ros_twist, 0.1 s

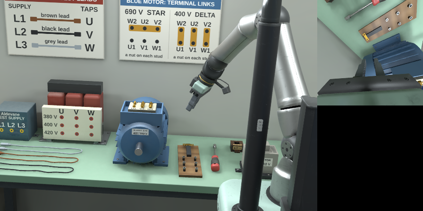R 531 308 194, 17 40 -90, -92 39 0, 24. Camera -1182 352 800, 94 5 -34, 6 -100 4

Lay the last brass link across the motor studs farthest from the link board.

twist: {linear: {x: 0.051, y: -0.063, z: -0.258}, angular: {x: 0.04, y: 0.03, z: 1.12}}
gripper: {position: 0.024}
